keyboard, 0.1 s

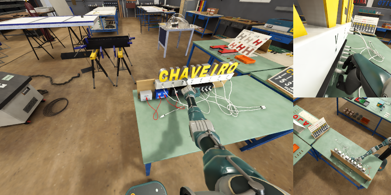R 408 616 653, 6 84 53, 98 -15 13, 10, tips 17 29 106, 17 65 108, 6 43 74, -10 40 64, -22 39 59. Base. Head -11 46. Camera 666, 0 72 69, 100 0 0

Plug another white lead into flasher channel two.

> r11 s11
